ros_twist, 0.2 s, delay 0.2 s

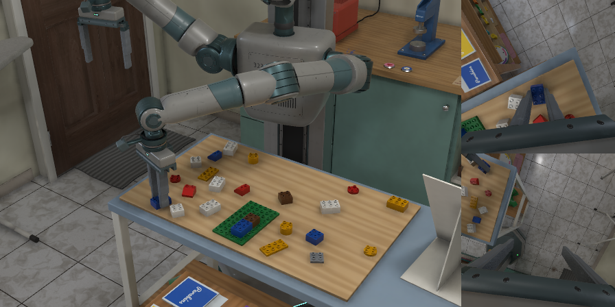R 421 -432 270, 0 0 -100, 0 -100 0, 128. L 704 -117 27, 0 0 -100, -50 -86 0, 30. Base. Camera 1887 647 1009, -78 -36 -52, -41 91 -3

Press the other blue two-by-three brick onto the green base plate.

right_twist: {linear: {x: 0.000, y: 0.000, z: 0.000}, angular: {x: 0.00, y: 0.00, z: 0.00}}
right_gripper: {position: 0.128}
left_twist: {linear: {x: -0.004, y: 0.016, z: 0.160}, angular: {x: 0.00, y: 0.00, z: 0.00}}
left_gripper: {position: 0.018}
cmd_vel: {linear: {x: 0.000, y: 0.000}, angular: {z: 0.00}}
